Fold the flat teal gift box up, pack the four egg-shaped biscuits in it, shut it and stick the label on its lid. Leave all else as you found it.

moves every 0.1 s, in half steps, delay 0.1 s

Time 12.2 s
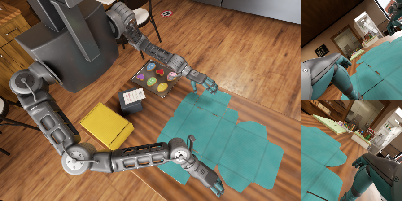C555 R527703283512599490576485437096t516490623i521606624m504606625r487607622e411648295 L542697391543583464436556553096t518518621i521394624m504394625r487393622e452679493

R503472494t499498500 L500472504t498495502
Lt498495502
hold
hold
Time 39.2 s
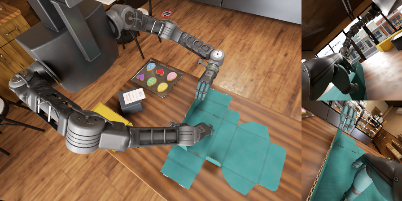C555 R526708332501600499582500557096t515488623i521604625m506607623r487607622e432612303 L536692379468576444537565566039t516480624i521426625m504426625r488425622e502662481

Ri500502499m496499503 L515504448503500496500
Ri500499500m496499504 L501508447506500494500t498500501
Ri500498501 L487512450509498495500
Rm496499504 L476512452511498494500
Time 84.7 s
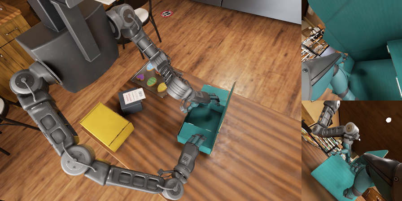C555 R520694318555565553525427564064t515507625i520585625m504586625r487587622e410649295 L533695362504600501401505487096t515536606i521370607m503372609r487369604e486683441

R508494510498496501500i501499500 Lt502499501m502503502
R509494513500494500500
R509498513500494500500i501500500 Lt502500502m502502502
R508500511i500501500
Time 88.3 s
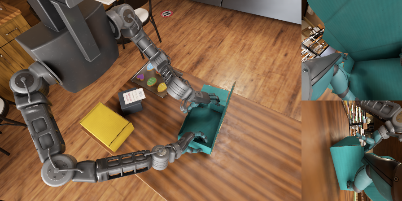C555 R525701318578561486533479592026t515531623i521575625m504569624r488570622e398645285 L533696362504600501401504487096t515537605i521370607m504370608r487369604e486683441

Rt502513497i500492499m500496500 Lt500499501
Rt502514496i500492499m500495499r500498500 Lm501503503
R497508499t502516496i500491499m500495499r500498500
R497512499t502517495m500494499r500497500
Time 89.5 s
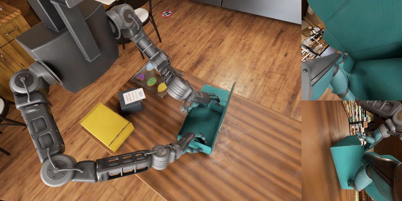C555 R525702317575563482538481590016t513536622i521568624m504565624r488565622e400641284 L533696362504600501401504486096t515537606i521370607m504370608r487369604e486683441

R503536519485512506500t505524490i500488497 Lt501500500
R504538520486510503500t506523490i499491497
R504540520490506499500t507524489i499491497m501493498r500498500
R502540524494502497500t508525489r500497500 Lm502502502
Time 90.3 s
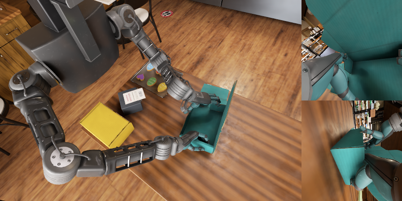C555 R527704317568566469549490586003t508542620i521559623m504561624r487564621e411625285 L533696361504600501401504486096t515537606i521370607m505369608r487369604e486683441

R485542518494496494500i499490496
Lm500503502
hold
R486540517t508521491i500492497m500493498r501496499
R492528514496492493500t503507497i500497499m500498499r500499500
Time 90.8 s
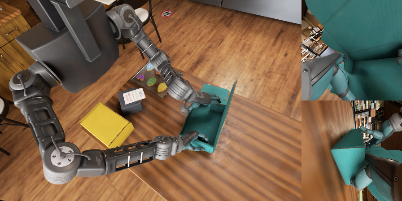C555 R527704317568566469549491586003t508542620i520559623m504561624r487563622e411625285 L533696361504600501401504487096t515537606i521370607m505370608r487369604e486683441

R498514513498488492500t500499500i500501500m500501500r500501500
R503500510499488489500t500497500i500503500m500503500r500504500
R506484506501488490500t500497500i500506501m500506501r500506500
R497452506504490495500t503480502i500519502m500516501r500514500 Lm499504503
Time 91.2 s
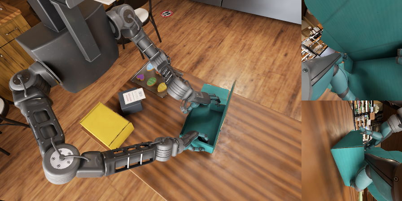C555 R528703318570566473544489589011t508536621i520561623m504563624r487566622e408630285 L533696362504600501401504487096t516537606i521370607m505368607r487369604e486683441

R487422509509492504500t505463502i501531503m500527501r500522500 Lm499505503
R484412513514494517500t506454500i501537501m500534501r500532500
R485422515517496527500t505471500i501526499m500528500r500526500 Lm499506503
R491452509511500519500t502486498r500516499
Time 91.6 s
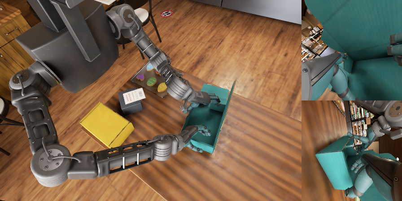C555 R525688320566573482541485590088t513494624i521599626m504596626r487596623e408613282 L533696362504600501401504487096t516537606i521370607m504368607r487369604e486683441

R496484505i500503499r500507499 Lt499500501
R496502502501500502500 Lm499506503
hold
Rt501500500 Lm500506504
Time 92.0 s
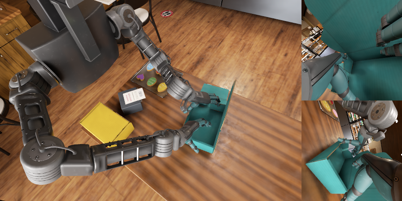C555 R524684321562577485542484589096t514488623i521605624m504606625r487607621e409609283 L533696362504600501401504487096t515537606i521370607m504369608r487369604e486683441

hold
L496504502
L493488504
L486470508499504503500
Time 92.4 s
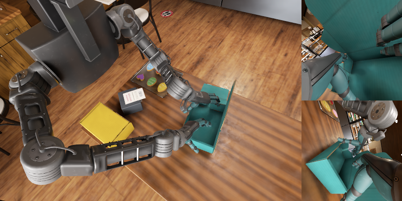C555 R524684321562577485542484589096t515488623i521605624m504606625r487607621e409609283 L532695362503600501401504487096t515537607i521370607m504373610r487369604e486683441

L477466512498516501500m500500499
L475474521499530498500m500496497
L479482532501538497500
L484484538500540496500m500497499
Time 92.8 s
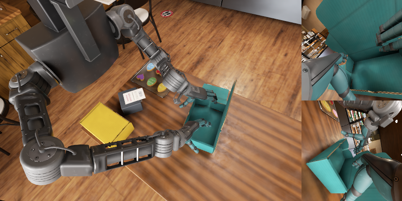C555 R524684321562577485542484589096t515488623i521605624m504606625r487607621e409609283 L528689366504600500400504505096t515537607i521370607m504371609r487369604e487683449

L494486540500538496500e510488581
L502488542500538496500
L511490542500538496500
L516492541498538496500
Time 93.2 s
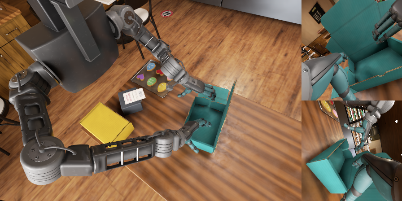C555 R524684321562577485542484589096t515488623i521605624m504606625r487607621e409609283 L528686375507600498406508533096t515537607i521370607m504370609r487369604e489679466

L519494540498538496500
L521494539498540496500
L524496535498540496500
L525496534498538496500
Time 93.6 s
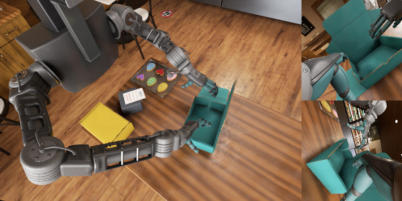C555 R524684321562577485542484589096t515488623i521605624m504606625r487607621e409609283 L532685383509599494419511558096t515537607i521370607m504370609r487369604e489672484

L528496535498538496500
L530498534496538497500
L531498531496538497500
L532498530496538497500
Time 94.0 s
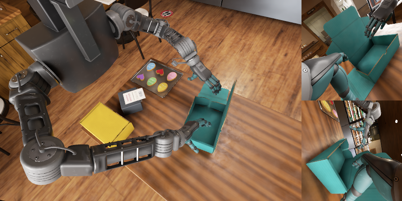C555 R524684321562577485542484589096t515488623i521605624m504606625r487607621e409609283 L539684390509599489439514578096t515537607i521370607m504370609r487369604e490661497

L534498529496538497500
L536500528497538499500
L535500526497540499500
L537498525496540500500
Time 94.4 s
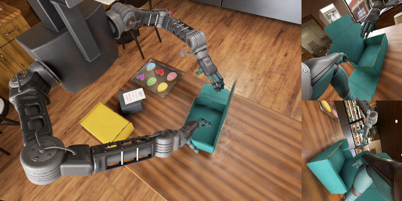C555 R524684321562577485542484589096t515488623i521605624m504606625r487607621e409609283 L546684395506599485463516592096t515537607i521370607m504370609r487369604e493650504

L538498523495538498500
L539498522495538498500
L538500520497540499500
L540498519497540499500
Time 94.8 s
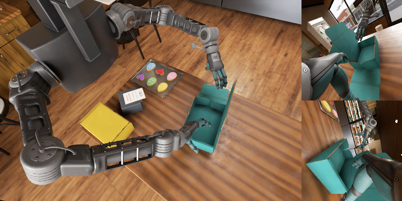C555 R524684321562577485542484589096t515488623i521605624m504606625r487607621e409609283 L554684400502598480490520598096t515537607i521370607m504370609r487369604e497648502

L543498515496538500500
L542498514496538500500
L542498511496540500500
L542496509498536501500
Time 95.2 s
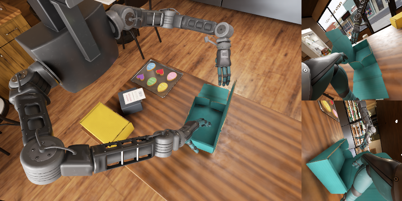C555 R524684321562577485542484589096t515488623i521605624m504606625r487607621e409609283 L563683403496597477518524595096t515537607i521370607m504370609r487369604e504651492

L527496503498522501500
L510498501500508500500
hold
L498502501
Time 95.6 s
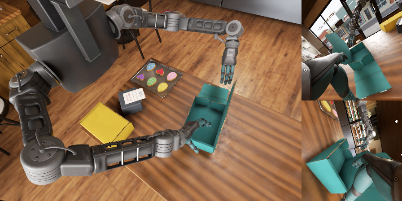C555 R524684321562577485542484589096t515488623i521605624m504606625r487607621e409609283 L566682403493597477528524593096t515537607i521370607m504370609r487369604e508651487

hold
Lt501498502i500502503m500501501
Lt501492507i500509509m500506505r500503503
Lt501485512i500515512m500513510r500507507
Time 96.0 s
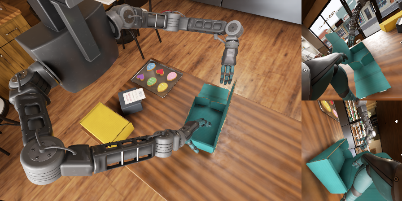C555 R524684321562577485542484589096t515488623i521605624m504606625r487607621e409609283 L566682403493597477527524593096t515534609i521373611m504371610r487370605e507651487

Lt500480513i500520513m500514511r500516513
Lt501484509i500513508m500516511r500519513
Lt501490505i500510505m500513507
Lt499496502i500505502m500508504r500509505
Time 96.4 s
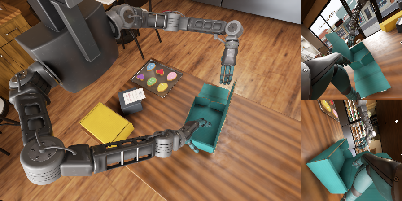C555 R524684321562577485542484589096t515488623i521605624m504606625r487607621e409609283 L566682403493597477527524593096t516514622i521391623m504390624r487389620e507651487

Lr500504502
hold
hold
Re505490504 Le498500501
hold
